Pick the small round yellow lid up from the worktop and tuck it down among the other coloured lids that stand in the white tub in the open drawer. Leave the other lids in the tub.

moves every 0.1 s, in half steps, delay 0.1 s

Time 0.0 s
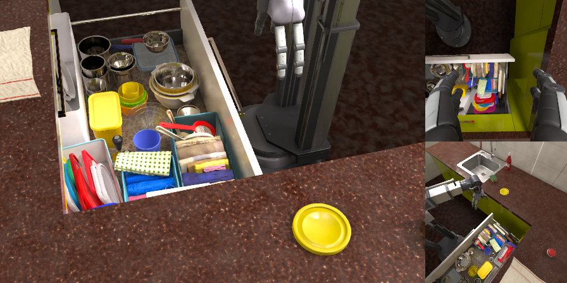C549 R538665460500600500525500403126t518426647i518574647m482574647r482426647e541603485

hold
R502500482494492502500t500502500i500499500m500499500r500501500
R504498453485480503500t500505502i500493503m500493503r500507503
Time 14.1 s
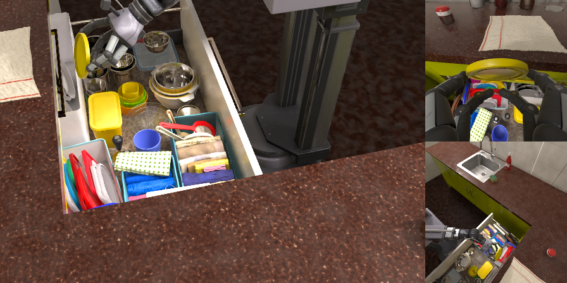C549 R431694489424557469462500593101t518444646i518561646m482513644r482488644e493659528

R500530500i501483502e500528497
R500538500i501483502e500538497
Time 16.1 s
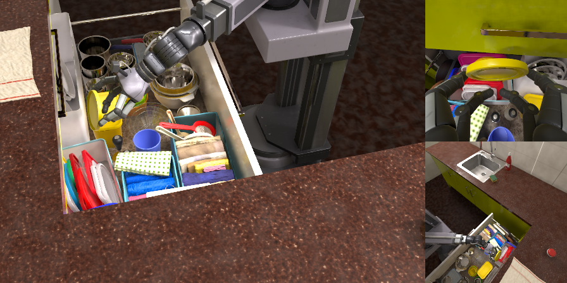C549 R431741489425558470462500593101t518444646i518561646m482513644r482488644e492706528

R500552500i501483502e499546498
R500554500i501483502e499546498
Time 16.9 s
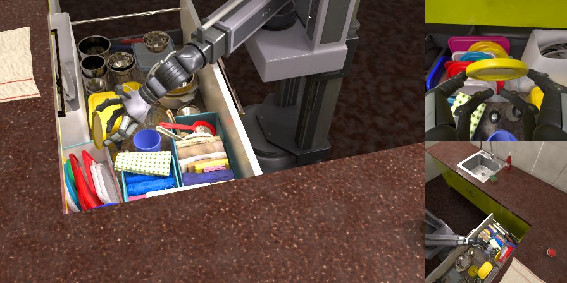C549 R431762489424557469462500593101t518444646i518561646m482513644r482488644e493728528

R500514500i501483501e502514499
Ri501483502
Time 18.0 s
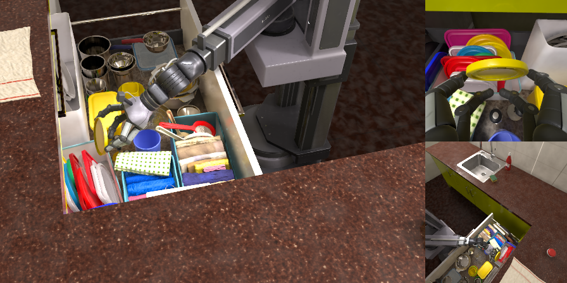C549 R432766488425559470463500593101t518444646i518561646m482513644r482488644e493730527

R509520492504502488500i501483501
R505522494505502487500i501483501
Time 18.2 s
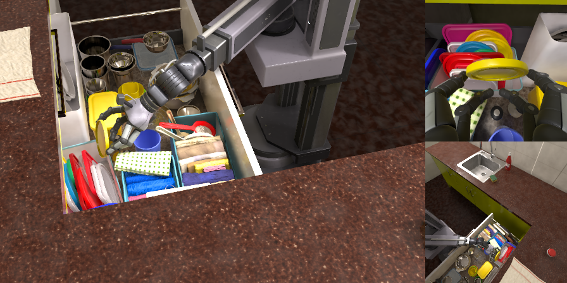C549 R433769488428563472464500593101t518444646i518561646m482513644r482488644e492730525

R502524496506502484500i501483502
R498526497507502483500i501483502
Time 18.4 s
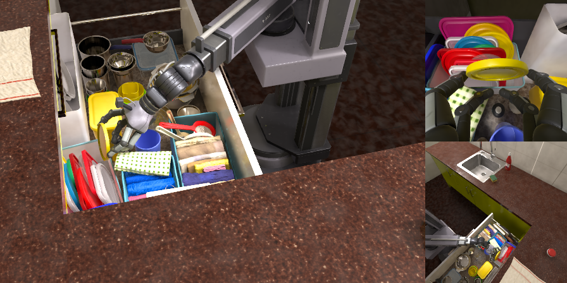C549 R433770487430566474465500594101t518444646i518561646m482513644r482488644e492730524

R496526498506500481500i501483502
R496526498506500481500t500515501i500480502m500498500r500502500
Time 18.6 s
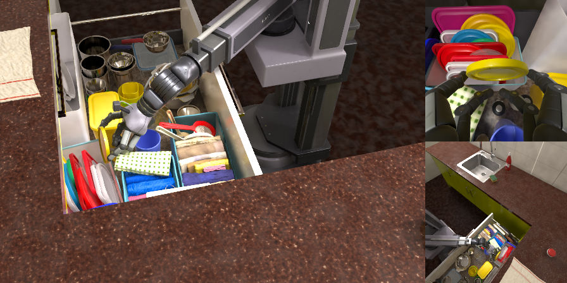C549 R433774487435572476465500594101t518444646i518561646m482513644r482488644e488730522

R494526499506500481500
R494528499507500483500
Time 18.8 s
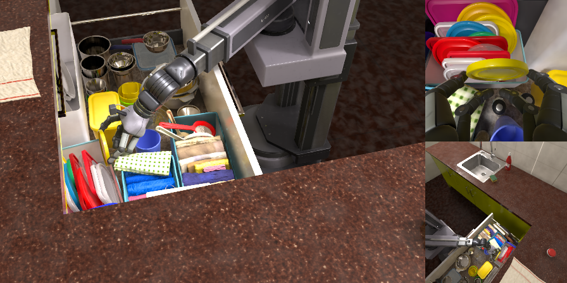C549 R433776487439576477465500594101t518445646i518561646m482512644r482488644e486729521

R494526499507500483500
R496522498507500483500
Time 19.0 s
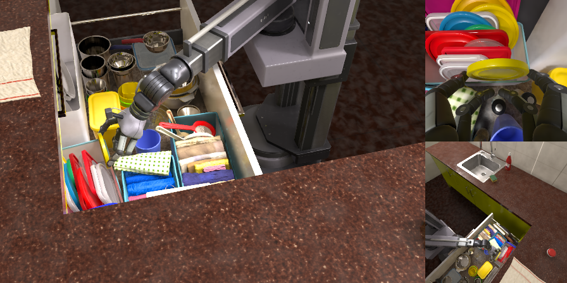C549 R433779487444580479465500594101t518445646i518562646m482511644r482489644e483729520

R493518497506500484500
R494516499504500485500
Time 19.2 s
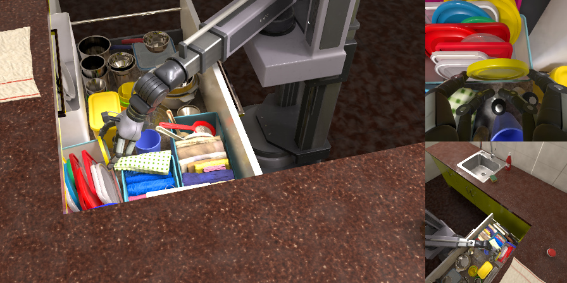C549 R432782487450585482465500594101t518445646i518562646m482511644r482490644e478729517

R496516498504500488500
R496510498503500491500
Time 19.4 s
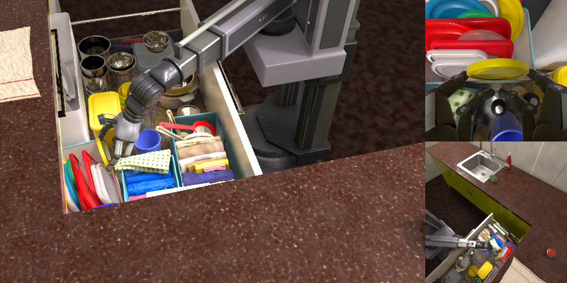C549 R432783487454587483465500594101t518445646i518562646m482511644r482490644e476730516

hold
hold
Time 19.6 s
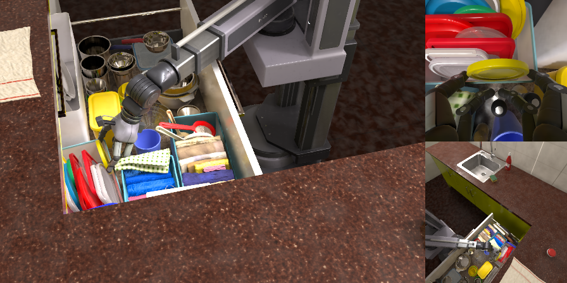C549 R431784486456588483465500594101t518445646i518562646m482511644r482490643e475730516

hold
R500502500t500498500i500501500m500499500r500501500
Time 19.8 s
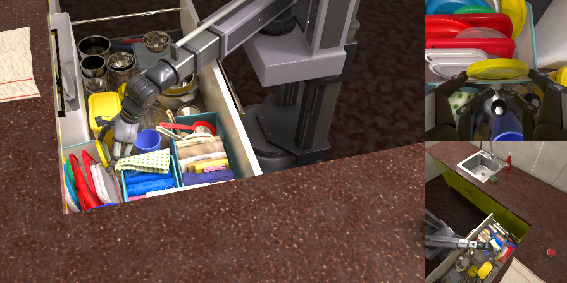C549 R431784486456588483465500594101t518445646i518562646m482511644r482490643e474729516

Rt500496500
Rt500495499i500501500
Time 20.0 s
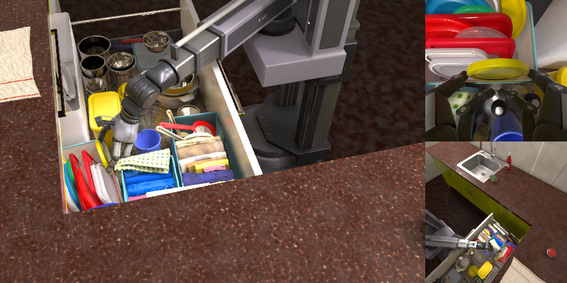C549 R431784486456588483465500594103t518444646i518563646m482510644r482490643e474730516

Rt500494499
hold
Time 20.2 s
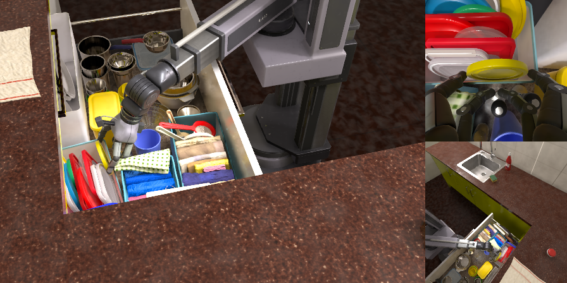C549 R431784486456588483465500594106t518441646i518563646m482510644r482491643e474730516

Rt500500501
Ri500500501
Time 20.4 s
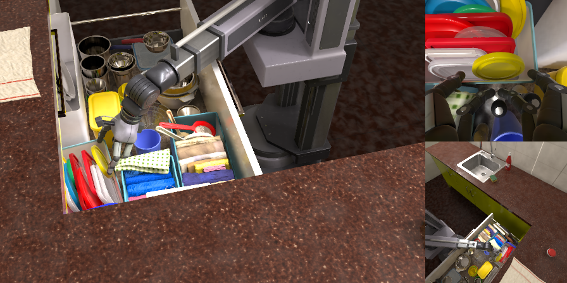C549 R431784486456588483465500594108t518439646i518564646m482510644r482491643e474730516

Rt500501501i500499501
Ri500500501
Ri500501500
Rt501499500
hold
R500496500500500503500i500501500
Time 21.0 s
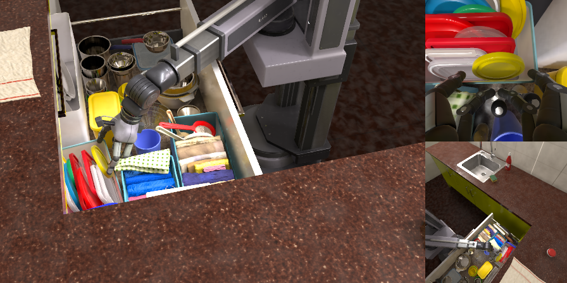C549 R431784486456588483465500594110t518438647i518564646m482510644r482491643e474730516

R504480502495500518500t500499500
R509456503489502537500
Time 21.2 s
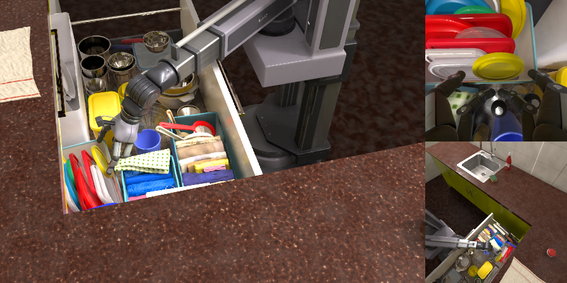C549 R431783486455587483465500594110t519438647i518565646m482510644r482491643e475730516

R526428509482502554500i500501500
R540408516477500562500t500499500
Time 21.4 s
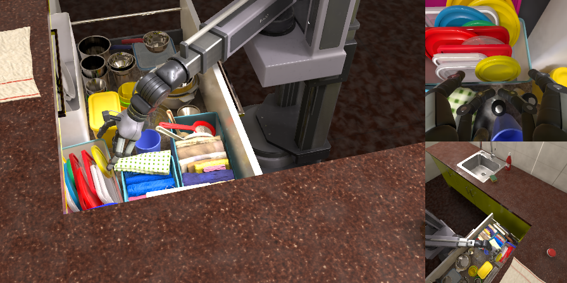C549 R432778487442578479466499594112t519437647i518565646m482510644r482491643e481730518

R553408519480498555500
R553422519484498543500
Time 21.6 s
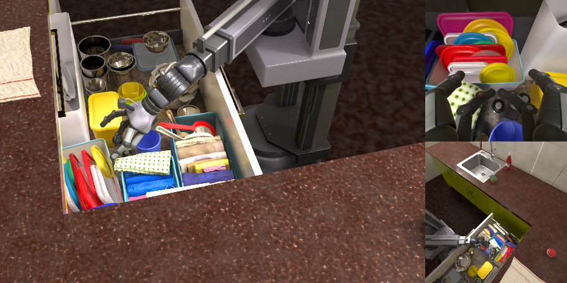C549 R437768488426562474466499594113t519437647i518566646m482510644r482491643e493730524

R531456510490500524500t500499500
hold
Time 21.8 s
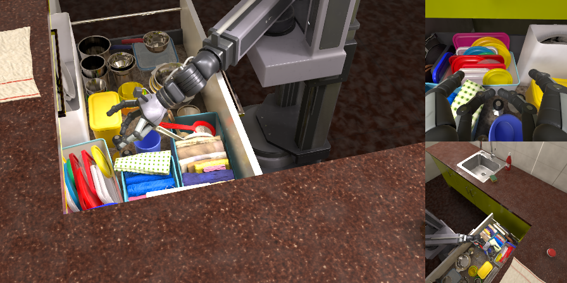C549 R442760490419550470465500594113t519436647i518566646m482510644r482491643e505730530

hold
Rt500499500
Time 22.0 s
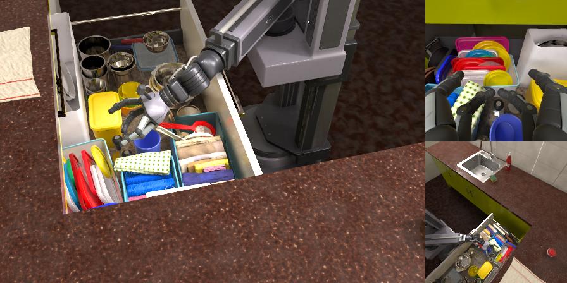C549 R442760490418549470466500594114t519436647i518566646m482510644r482491643e505730530

R500500500
hold
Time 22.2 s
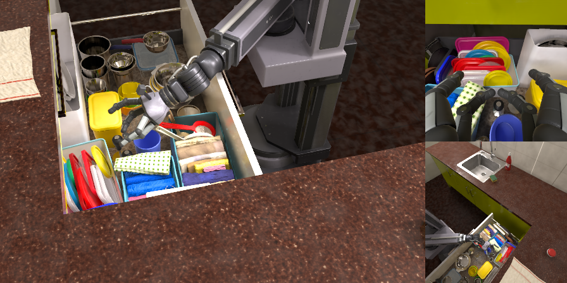C549 R442760490418549470466500594115t519435646i518566646m482510644r482491643e505730530

Rt500499500
hold
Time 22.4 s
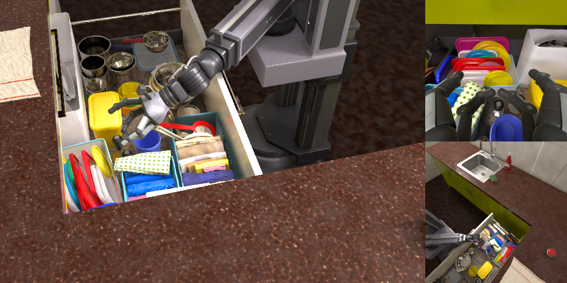C549 R442760490418549470466500594115t519435646i518566646m482510644r482491643e505730530

hold
Rt500499500
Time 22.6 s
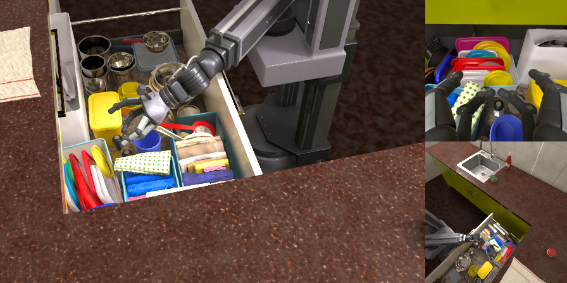C549 R442760490418549470466500594116t519434646i518566646m482510644r482491643e505730530

hold
Rt500499500
Rt500499500
Rt500499500
Rt500499500
Rt500499500
Rt500499500
Rt500499500
Rt500498500
hold
Rt500498500
done
